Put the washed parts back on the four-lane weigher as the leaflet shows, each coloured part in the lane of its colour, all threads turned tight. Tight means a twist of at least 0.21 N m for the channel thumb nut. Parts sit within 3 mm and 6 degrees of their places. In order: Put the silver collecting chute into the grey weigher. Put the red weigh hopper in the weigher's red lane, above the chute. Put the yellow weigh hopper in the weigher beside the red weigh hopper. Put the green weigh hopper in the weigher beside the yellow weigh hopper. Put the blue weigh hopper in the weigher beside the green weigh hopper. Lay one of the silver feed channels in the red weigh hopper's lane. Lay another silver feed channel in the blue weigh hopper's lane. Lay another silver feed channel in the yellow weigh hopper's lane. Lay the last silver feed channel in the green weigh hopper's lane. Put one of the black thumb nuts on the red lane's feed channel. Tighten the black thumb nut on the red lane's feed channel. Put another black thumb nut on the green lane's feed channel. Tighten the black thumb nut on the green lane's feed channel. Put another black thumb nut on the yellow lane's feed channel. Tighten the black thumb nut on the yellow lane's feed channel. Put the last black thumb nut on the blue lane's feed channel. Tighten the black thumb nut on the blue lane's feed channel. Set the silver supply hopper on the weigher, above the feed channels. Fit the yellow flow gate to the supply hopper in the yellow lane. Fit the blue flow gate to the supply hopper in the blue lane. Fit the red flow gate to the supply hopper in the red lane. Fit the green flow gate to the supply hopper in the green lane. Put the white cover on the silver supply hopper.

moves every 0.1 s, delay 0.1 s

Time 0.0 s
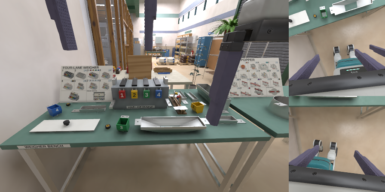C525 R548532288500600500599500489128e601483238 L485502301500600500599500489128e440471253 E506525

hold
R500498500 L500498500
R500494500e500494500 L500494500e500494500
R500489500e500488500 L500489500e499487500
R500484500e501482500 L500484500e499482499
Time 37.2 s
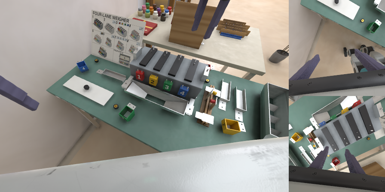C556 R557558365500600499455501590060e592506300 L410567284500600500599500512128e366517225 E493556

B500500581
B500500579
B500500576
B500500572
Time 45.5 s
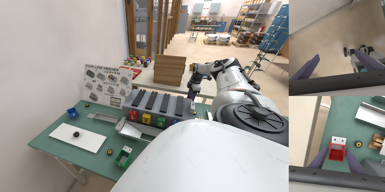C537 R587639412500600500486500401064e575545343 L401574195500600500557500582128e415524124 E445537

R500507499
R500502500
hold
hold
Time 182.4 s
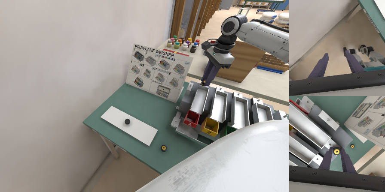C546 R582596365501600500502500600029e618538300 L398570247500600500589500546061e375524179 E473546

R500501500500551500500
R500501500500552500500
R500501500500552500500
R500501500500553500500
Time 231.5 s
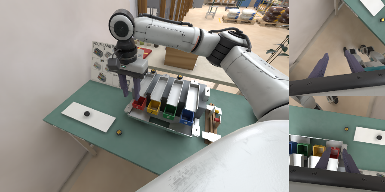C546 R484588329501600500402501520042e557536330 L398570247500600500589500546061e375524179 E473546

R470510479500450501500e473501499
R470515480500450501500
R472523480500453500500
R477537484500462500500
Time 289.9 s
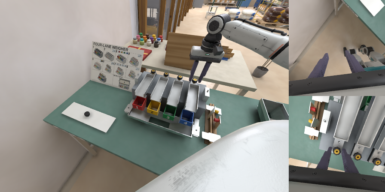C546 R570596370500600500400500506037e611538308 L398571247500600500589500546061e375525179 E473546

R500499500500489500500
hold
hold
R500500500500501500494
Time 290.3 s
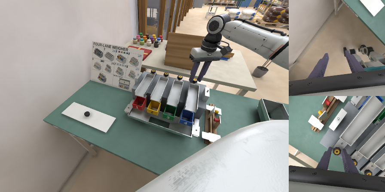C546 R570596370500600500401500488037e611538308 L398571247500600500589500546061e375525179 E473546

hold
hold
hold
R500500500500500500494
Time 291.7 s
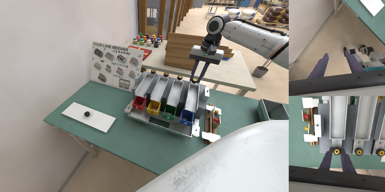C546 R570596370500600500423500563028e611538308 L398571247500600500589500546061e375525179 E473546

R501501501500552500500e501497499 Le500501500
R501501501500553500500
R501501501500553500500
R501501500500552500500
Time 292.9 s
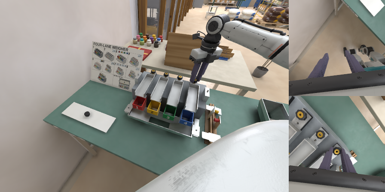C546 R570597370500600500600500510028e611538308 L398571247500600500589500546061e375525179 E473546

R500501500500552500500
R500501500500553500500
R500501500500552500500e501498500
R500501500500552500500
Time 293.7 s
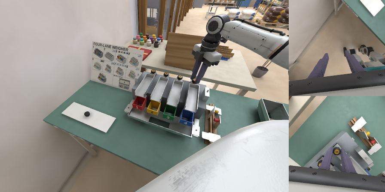C546 R570597370500600499510499400028e611538308 L398571247500600500589500546061e375525179 E473546

R500501500500552500500e502498500
R500501500500549500500
R500501500500531500500
hold
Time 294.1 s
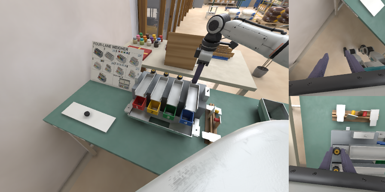C546 R570596370500600500441499419028e611537308 L398570247500600500589500546061e375524179 E473546

hold
hold
R500501500500500500510
R500501500500500500509
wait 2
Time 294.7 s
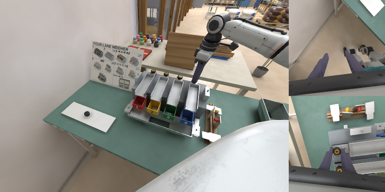C546 R570596370500600500438499421034e611538308 L398570247500600500589500546061e375524179 E473546

hold
hold
R500499500500488501500
R500499500500467500500
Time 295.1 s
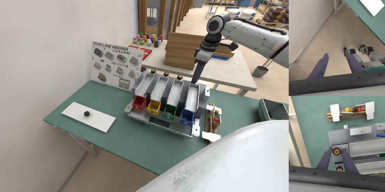C546 R570596370499600499444499417037e611538308 L398570247500600500589500546061e375524179 E473546

R500500500500453500500
R499500500500449500500
R500500500500448500500
R500500500500448500500e500498501
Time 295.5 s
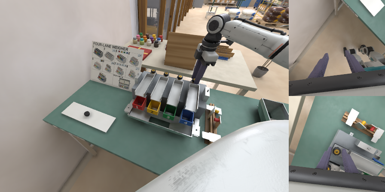C546 R570596370500600499514499401037e611538308 L398570247500600500589500546061e375524179 E473546

R500500500500448500500
R500499501500448500500
R501500500500448500500
R500500500500448500500
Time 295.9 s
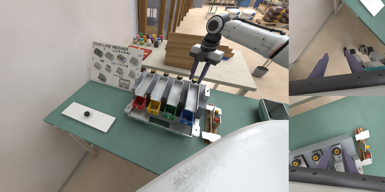C546 R570596370500600499580499440037e611538308 L398570247500600500589500546061e375524179 E473546

R500500500500448500500
R500500500500448500500e500497501
R500500500500448500500
R500500500500448500500
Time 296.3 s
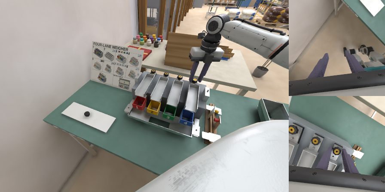C546 R570597370500600500599500514037e611538308 L398571247500600500589500546061e375525179 E473546

R500501500500448500500
R500500501500448500500
R500500500500460500500
R500500500500481500500
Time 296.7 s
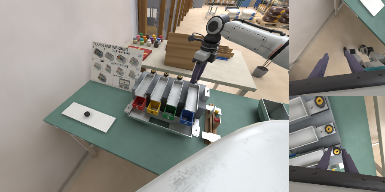C546 R570597370500600500565500576037e611538308 L398571247500600500589500546061e375525179 E473546

R500500500501495500500
hold
hold
R500500500500500500494
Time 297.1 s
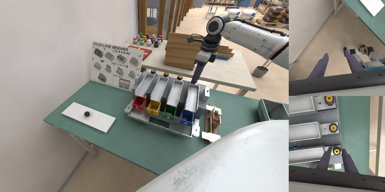C546 R570597370500600501562499579037e611538307 L398571247500600500589500546061e375525179 E473546

hold
hold
R500500500500501500494
hold
R500500500500500499494
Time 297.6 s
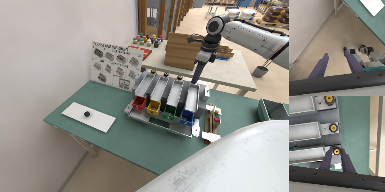C546 R570597370500600501562499578029e611538307 L398571247500600500589500546061e375525179 E473546

hold
hold
R500500500500511500500
R500500500500531500500
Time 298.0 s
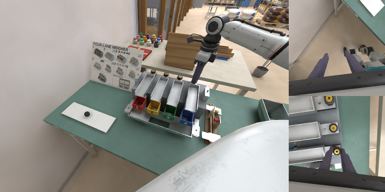C546 R570597370501600501563499577028e611538308 L398571247500600500589500546061e375525179 E473546

R500500500500546500500e500498501
R500500500500550500500
R500500500500550500500
R500500500500551500500
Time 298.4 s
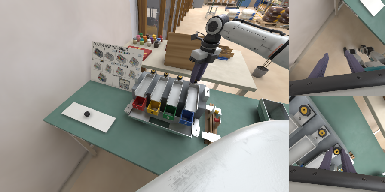C546 R570597370501600500598499522028e611538308 L398571247500600500589500546061e375525179 E473546

R500500500500551500500
R501500500500550500500
R500500500500550500500e501498500
R500500500500551500500
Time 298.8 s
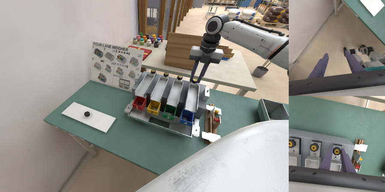C546 R570597370501600499586499448028e611538308 L398571247500600500589500546061e375525179 E473546

R500500500500551500500
R500500500500550500500
R500500500500550500500
R500500500500551500500
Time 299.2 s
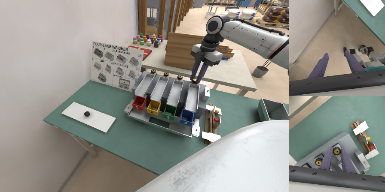C546 R570597370500600499527499404029e611538308 L398570247500600500589500546061e375525179 E473546

R501500500500541500500
R501500500500521500504
hold
hold
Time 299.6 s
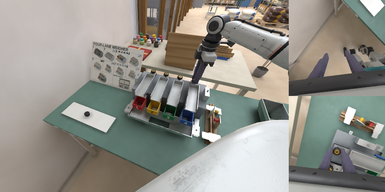C546 R570597370499600499482499402029e611539308 L398570247500600500589500546061e375525179 E473546

hold
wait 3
R500500500500511500500e501497500
R500500500500520500500
R500500500500515500500
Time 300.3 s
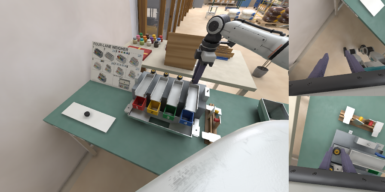C546 R570597370500600499472499404029e611538308 L398570247500600500589500546061e375525179 E473546

R500500500500506500500
hold
R500500500500501500504
hold
R500500500500502500500
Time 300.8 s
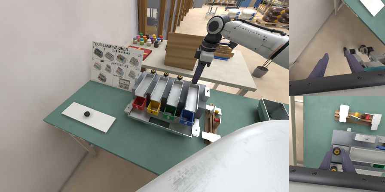C546 R570597370499600500463499407029e611538308 L398570247500600500589500546061e375525179 E473546

R500500500500511500500
R500500500500519500500
R500500500500515500500
R501500500500507500500
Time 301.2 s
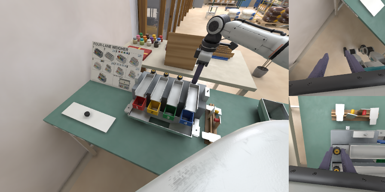C546 R570597370499600500448499415029e611538308 L398570247500600500589500546061e375525179 E473546

hold
hold
R500500500500501500513
hold
hold
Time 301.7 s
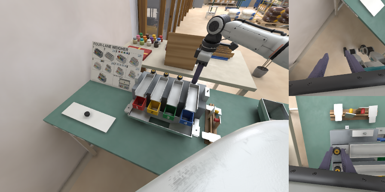C546 R570597370499600500446499416032e611538308 L398570247500600500589500546061e375525179 E473546

hold
hold
hold
R500493500
R501485500
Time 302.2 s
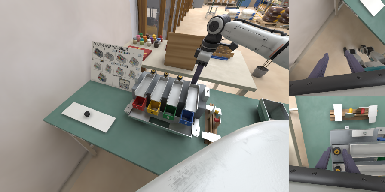C546 R570596370499600500446499416042e611538308 L398570247500600500589500546061e375525179 E473546

R503477500500496500500
R507474501500490500500
R515489502500479500500
R523507503500468499500
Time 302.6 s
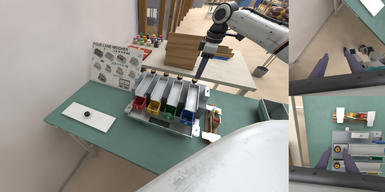C546 R574587371499600500461500408042e612536307 L398571247500600500589500546061e375525179 E473546

R527517504500463499500
R528519504500462500500
R528520504500462500500
R528520504500462499500
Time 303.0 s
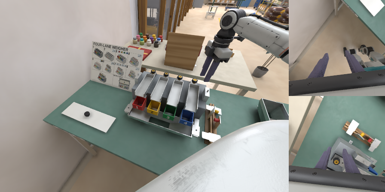C546 R586595372500600499516499401042e615538304 L398570247500600500589500546061e375525179 E473546

R528520504500461499500
R528520504500461500500
R528520504501462500500
R527520504501462500500
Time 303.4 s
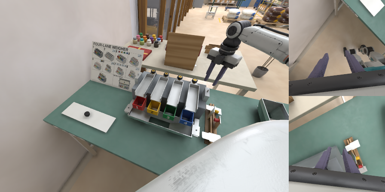C546 R598604374500600500568500426042e617539301 L398570247500600500589500546061e375525179 E473546

R527520504500461500500
R527520504500462500500
R524518503501465499500
R521515503501470499500
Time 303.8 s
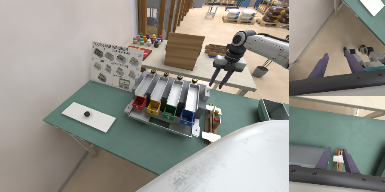C546 R609613375500600500596500473042e617540301 L398570247500600500589500546061e375525178 E473546

R516511502500477500500
R511508502500484500500
hold
hold
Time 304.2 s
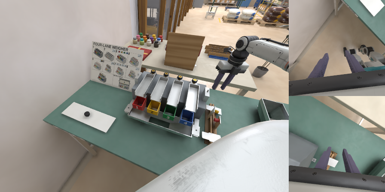C546 R615616376500600500600500498042e617541301 L398570247500600500589500546061e375525178 E473546

hold
R500500500
R500500500500499500500 B500500499
B500500492
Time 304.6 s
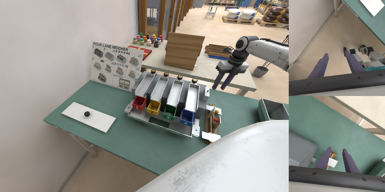C546 R615616376500600500600500498042e617541301 L398570247500600500589500546061e375525179 E473546

R500500500 B500500478
R502500500 B500500461
R502500499500501500500 L501500501 B500500448
R502500499 B500500438
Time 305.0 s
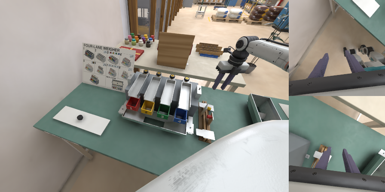C546 R615616376500600500600500498042e617541301 L398571247500600500589500546061e375525179 E473546

L500500501 B500500433
B500500431
B500500435
B500500442
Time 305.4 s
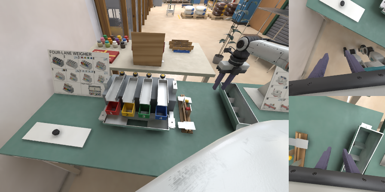C546 R615616376500600500600500498042e617541301 L398571247500600500589500546061e375524179 E473546

B500500452
R499500500 B500500465
L500500499 B500500482
R498500501
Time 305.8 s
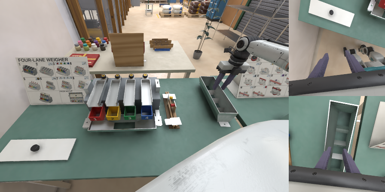C546 R615616376500600500600500498042e617541301 L398570247500600500589500546061e375524179 E473546

L499500499
hold
R500500500
hold
hold
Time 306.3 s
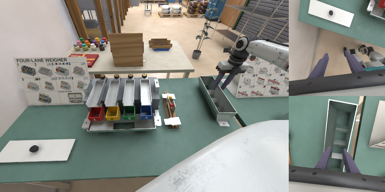C546 R615616376500600500600500498042e617541301 L398570247500600500589500546061e375525179 E473546

R500495500500500500540
R500491500500500500540
R500498500500500500540
R500509500500499500540
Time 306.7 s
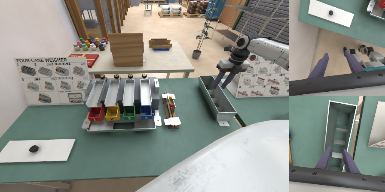C546 R615614376500600500600500498059e617541301 L398570247500600500589500546061e375525179 E473546

R500514500500499500540
R499513501500500500540
R499508500500500500540
hold
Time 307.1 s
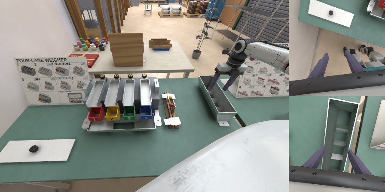C546 R614620376500600500600500499082e616542302 L398570247500600500589500546061e375525179 E473546

hold
hold
hold
hold
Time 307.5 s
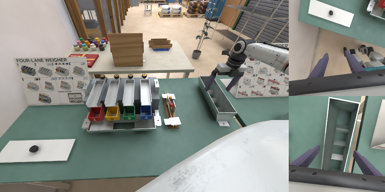C546 R614620376500600500600500499122e616542302 L398570247500600500589500546061e375525179 E473546

R500506501
R499512501
R499515501500501500500
R500515501
R499513501
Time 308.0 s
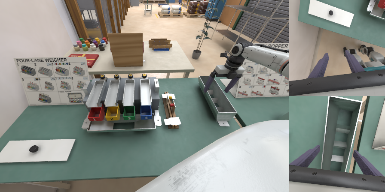C546 R614625377500600500600500498122e615543303 L398570247500600500589500546061e375525179 E473546

R499510500
R500505500
hold
hold
